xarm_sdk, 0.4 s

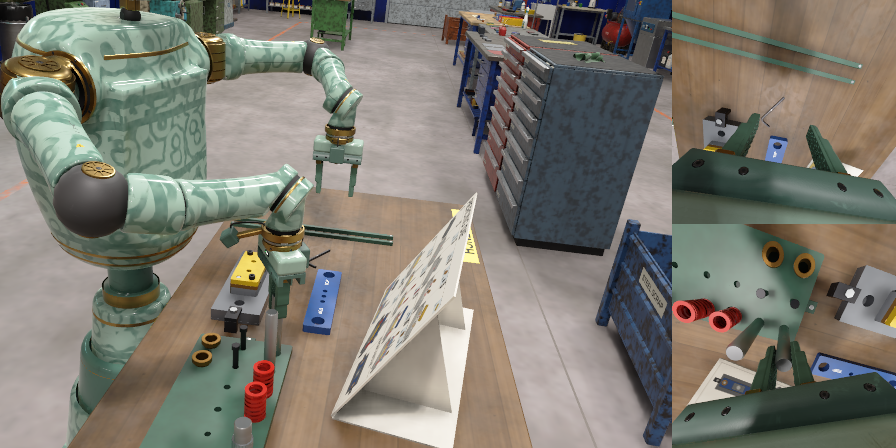R 446 -176 112, -1 -1 -100, -69 72 0, 19. L 382 269 164, 1 -1 -100, 97 25 0, 66. Base. Camera 786 -957 663, -28 87 -42, 94 34 9
right.set_servo_cartesian([445.7, -175.8, 111.7, 179.9, -0.6, -136.3])
right.set_gripper_position(150)
left.set_servo_cartesian([381.9, 269.0, 164.0, 179.8, 0.8, 104.3])
left.set_gripper_position(507)
base.move(0.0, 0.0, 0.0)

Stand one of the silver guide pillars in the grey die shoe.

right.set_servo_cartesian([428.2, -160.6, 142.2, 180.1, -0.5, -136.1])
right.set_gripper_position(3)
